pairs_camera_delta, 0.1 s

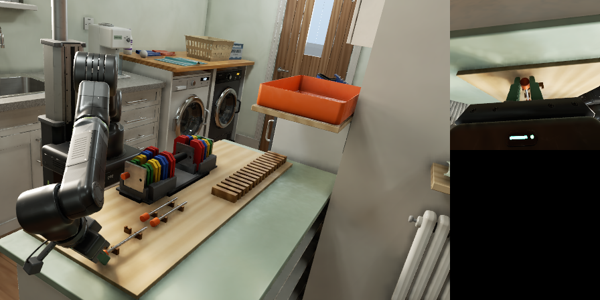R -284 241 804, 16 61 77, -86 -29 41, 19. Base. Camera 573, 14 -93 -35

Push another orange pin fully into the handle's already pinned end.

position x=+1 y=-18 z=-5 grip=-9 | base forward=+0 left=+0 turn_left=+0.0
